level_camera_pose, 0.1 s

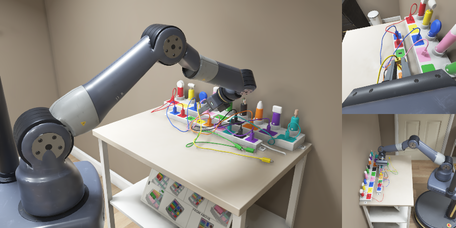R 120 401 1047, -52 64 56, 65 -11 75, 15. Base. Camera 481, 0 37 93, 100 0 0
R530600512448564556565489575015 B500500500

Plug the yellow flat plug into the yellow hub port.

R530604512445564554569498573000
